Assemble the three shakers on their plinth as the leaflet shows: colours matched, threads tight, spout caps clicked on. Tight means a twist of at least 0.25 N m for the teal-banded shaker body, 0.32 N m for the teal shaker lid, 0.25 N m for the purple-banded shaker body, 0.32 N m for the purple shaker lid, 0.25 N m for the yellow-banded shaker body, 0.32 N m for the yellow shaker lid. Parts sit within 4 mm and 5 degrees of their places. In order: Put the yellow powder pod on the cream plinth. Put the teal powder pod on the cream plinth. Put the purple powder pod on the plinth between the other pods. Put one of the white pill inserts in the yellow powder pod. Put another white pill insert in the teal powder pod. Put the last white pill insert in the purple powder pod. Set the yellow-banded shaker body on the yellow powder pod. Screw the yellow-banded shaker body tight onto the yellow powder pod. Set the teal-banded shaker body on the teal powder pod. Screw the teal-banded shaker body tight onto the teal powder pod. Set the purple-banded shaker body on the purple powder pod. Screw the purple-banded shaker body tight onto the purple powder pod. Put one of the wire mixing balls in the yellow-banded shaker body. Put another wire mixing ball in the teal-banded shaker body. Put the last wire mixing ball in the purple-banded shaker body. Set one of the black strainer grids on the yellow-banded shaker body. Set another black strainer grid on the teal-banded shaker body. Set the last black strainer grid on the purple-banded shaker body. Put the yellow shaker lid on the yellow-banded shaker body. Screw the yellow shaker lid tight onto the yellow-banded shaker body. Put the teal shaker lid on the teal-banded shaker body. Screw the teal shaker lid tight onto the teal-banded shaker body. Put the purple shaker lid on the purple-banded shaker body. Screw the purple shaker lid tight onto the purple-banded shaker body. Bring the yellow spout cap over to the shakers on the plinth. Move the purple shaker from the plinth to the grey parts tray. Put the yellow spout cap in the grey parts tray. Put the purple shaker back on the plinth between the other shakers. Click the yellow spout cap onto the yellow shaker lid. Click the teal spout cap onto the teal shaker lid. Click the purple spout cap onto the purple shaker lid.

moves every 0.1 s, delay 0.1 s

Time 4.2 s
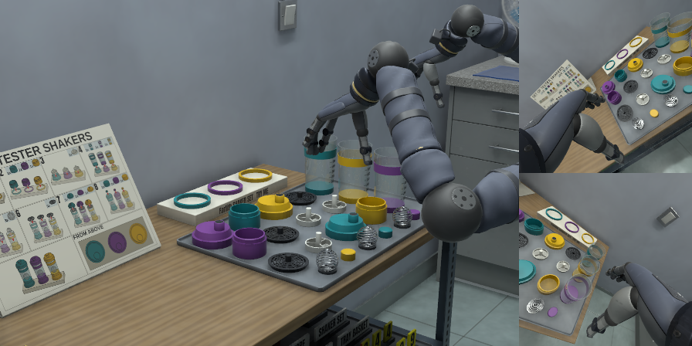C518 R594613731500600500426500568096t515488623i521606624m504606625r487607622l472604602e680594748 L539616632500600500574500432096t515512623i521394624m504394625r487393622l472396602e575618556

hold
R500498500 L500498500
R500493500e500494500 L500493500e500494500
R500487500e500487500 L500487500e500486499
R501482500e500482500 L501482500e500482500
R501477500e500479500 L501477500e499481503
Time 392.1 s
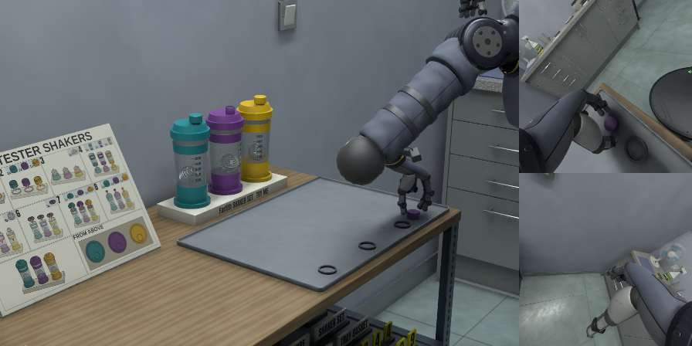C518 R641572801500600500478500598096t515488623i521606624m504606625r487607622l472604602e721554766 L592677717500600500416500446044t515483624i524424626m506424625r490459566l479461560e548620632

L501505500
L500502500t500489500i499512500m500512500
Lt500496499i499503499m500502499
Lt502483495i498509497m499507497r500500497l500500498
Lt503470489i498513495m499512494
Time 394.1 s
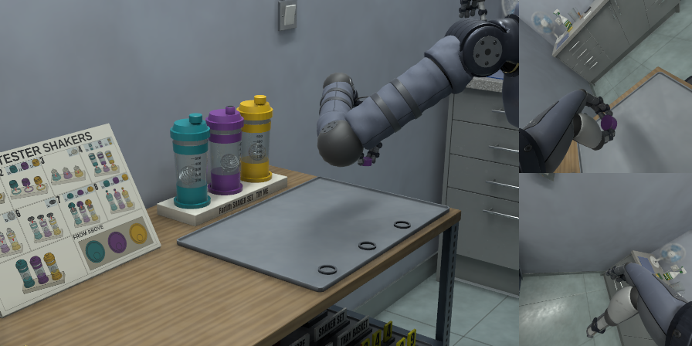C518 R641572801500600500478500598096t515488623i521606624m504606625r487607622l472604602e721553766 L561650747500600499435499424022t514472624i525436626m507434625r490458556l478458551e538615654

L454469520500489500500
L453468517500489501500
L453468514500489501500t506468487r500499500
L452468511500489500500
L450469507500488500500
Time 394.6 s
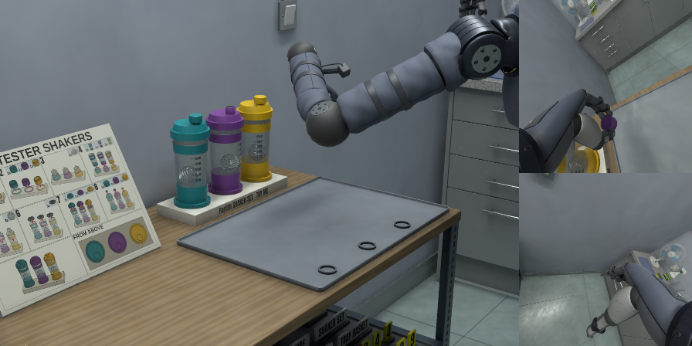C518 R641572801500600500478500598096t515488623i521606624m504606625r487607622l472604602e721553766 L535632756500600499453499412022t515472624i525436626m507434625r490457556l478458551e533606663

L450469503500488501500
L450469500501489501500
L449470497501490501500
L447474493500489501500
L447478490500489501500
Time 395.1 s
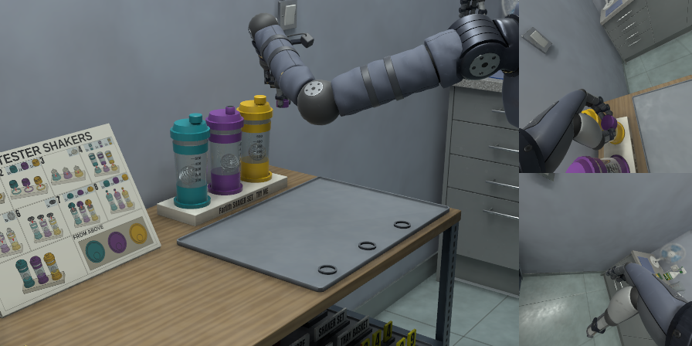C518 R641572801500600500478500598096t515488623i521606624m504606625r487607622l472604602e721553766 L507616757500600500472500404022t516472624i525436626m507434625r490457556l478458551e529596669

L447482487500489501500
L449485485500490501500
L462490487500492500500
L476494491500495501500
L489497496
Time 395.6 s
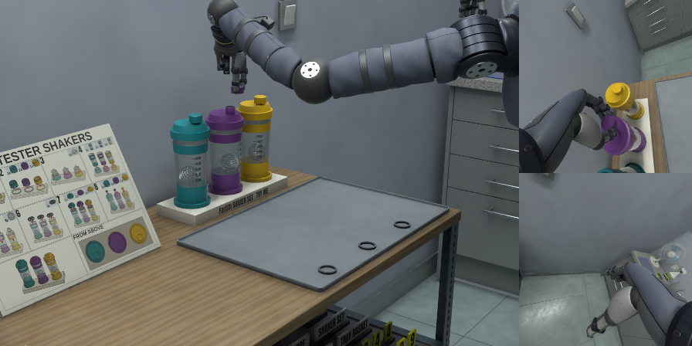C518 R641572801500600500478500598096t515488623i521606624m504606625r487607622l472604602e721553766 L482608750501600500490500401022t516472624i525436626m507434625r490457556l478458551e527588674

hold
hold
hold
L500500500
hold
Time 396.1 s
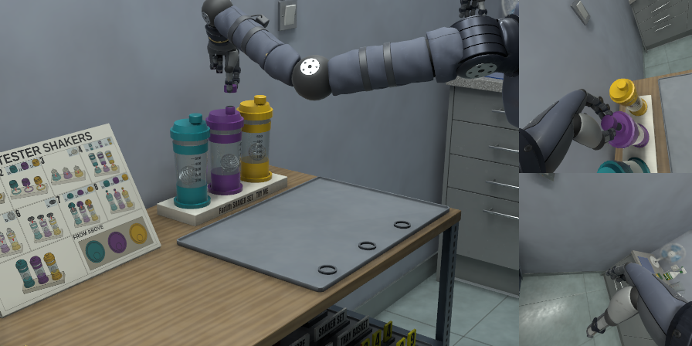C518 R641572801500600500478500598096t515488623i521606624m504606625r487607622l472604602e721553766 L480608749499600500491500400022t516472624i525436626m507434625r490457556l478458551e527588674

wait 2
Li495519493
L500500500499500499500
L498504502497500498500
L497508505494500496500
L497512507491500495500
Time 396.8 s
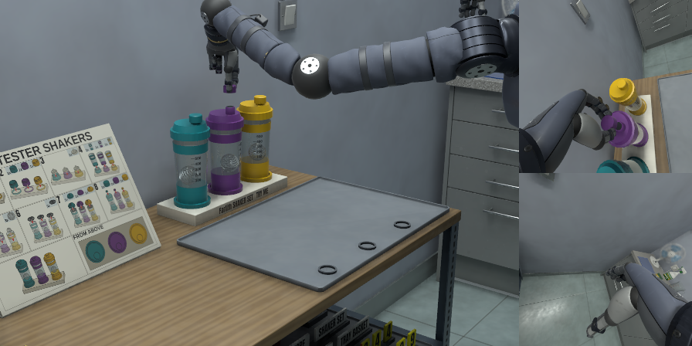C518 R641572800500600500478500598096t515488623i521606624m504606625r487607622l472604602e721553766 L480609750501600497491497400022t516473624i523436626m507435625r490457556l478458551e528586679

L497514507490500494500
L498513505491500495500
L500511503493500497500
L500508501
L500504499499499500500
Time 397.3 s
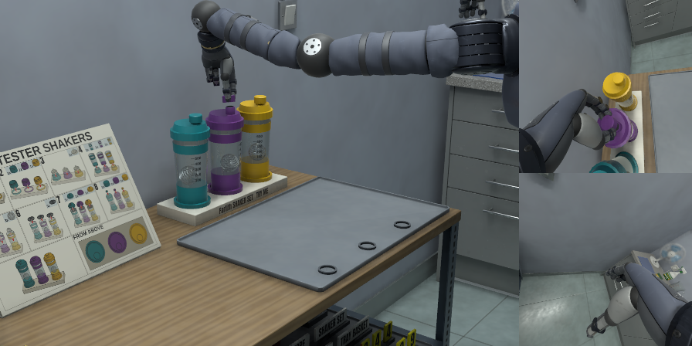C518 R641572801500600500478500598096t515488623i521606624m504606625r487607622l472604602e721553766 L479616752511598482490483402022t517473624i523436626m507435625r490457556l478458551e531578693

L500502497499493502500t502468487i498519493
L501501495499485503500
L503501495498480504500
L503500496499478504500
L502501496503478506500
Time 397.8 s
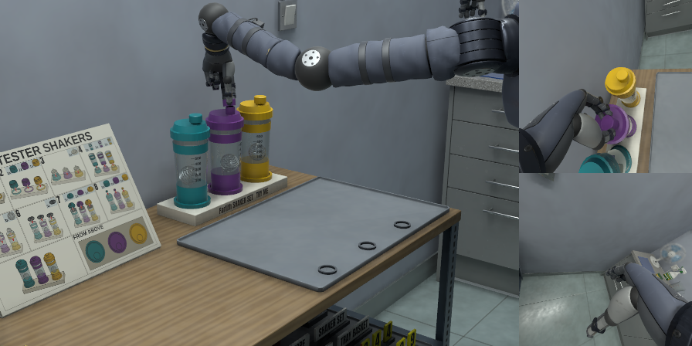C518 R641572801500600500478500598096t515488623i521606624m504606625r487607622l472604602e721553766 L480617750510598481514480403022t515473624i525436626m507435625r490457556l478458551e529588681

L502502496507477508500
L502502496510477508500
L502501497511477507500
L502501499508478505500
L501502501503479502500
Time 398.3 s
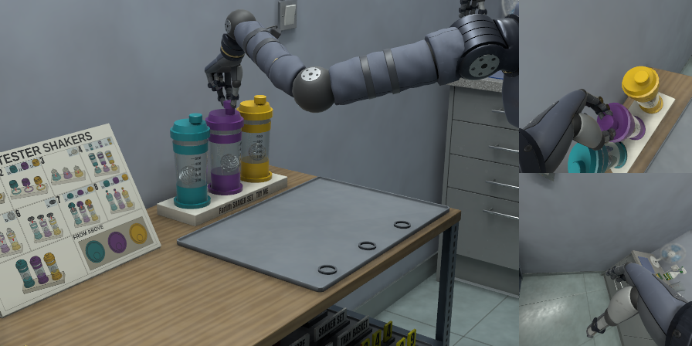C518 R641572800500600500478500598096t515488623i521606624m504606625r487607622l472604602e721553766 L480618749501600499555498416022t515473624i525436626m507435625r490457556l478458551e527592660

L500502502500486500500
L500501502
hold
hold
hold
